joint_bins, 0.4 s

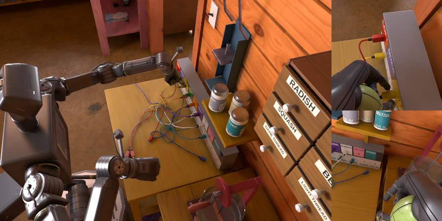R joints 119 74 -87 134 -95 78 -96, 395 -214 255, 9 36 -93, 97 -24 0, 12, tips 15 28 125, 15 65 125, 6 44 74, -10 41 66, -22 39 59. L joints 72 27 -47 60 41 -90 132, 701 272 109, 56 -44 -71, 8 -82 57, 9, tips 13 -31 123, 16 -66 126, 7 -43 68, -10 -42 59, -22 -41 54. Torso joints 283. Base. Camera 320 -647 1125, 19 59 -78, 96 -29 1

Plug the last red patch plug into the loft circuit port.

128 128 128 128 128 128 128 32 128 128 128 128 128 128 128 128 128 128 128 128 128 128 128 127 137 132 144 131 118 130 29 128 128 128 128 128 128 128 128 130 128 129 130 127 128 130 128 128 128 128
